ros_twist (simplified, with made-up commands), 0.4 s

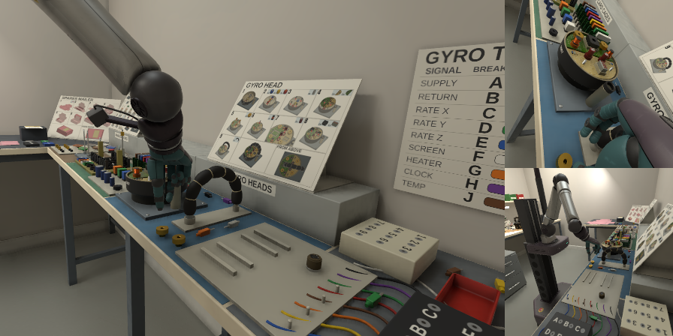R 452 -79 879, 0 1 -100, 67 75 0, 31, tips 15 24 124, 24 70 125, 6 70 125, -10 41 66, -21 39 60. Base. Camera 165 -587 1081, 72 66 -21, 68 -73 7

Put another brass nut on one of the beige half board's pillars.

twist: {linear: {x: -0.003, y: -0.005, z: -0.034}, angular: {x: -0.01, y: -0.01, z: 0.00}}
gripper: {position: 0.031}
thumb: {thumb_x: 0.000, thumb_y: 0.000, thumb_z: 0.000}
index: {index_x: 0.000, index_y: 0.000, index_z: 0.000}
middle: {middle_x: 0.000, middle_y: 0.000, middle_z: 0.000}
ring: {ring_x: 0.000, ring_y: 0.000, ring_z: 0.000}
little: {little_x: 0.000, little_y: 0.000, little_z: 0.000}
cmd_vel: {linear: {x: 0.000, y: 0.000}, angular: {z: 0.000}}
